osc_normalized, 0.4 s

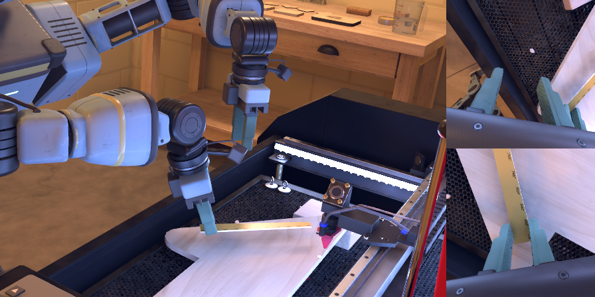R 573 166 836, 22 26 -94, 63 -77 -7, 22. L 527 342 932, 0 -1 -100, 77 -63 1, 45. Camera 1068 -680 1386, -46 80 -38, 85 52 9

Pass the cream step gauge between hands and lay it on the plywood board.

[0.020, 0.009, -0.122, 0.009, -0.007, -0.014, 1.00, -0.009, 0.022, 0.004, 0.000, 0.000, 0.000, 0.19]
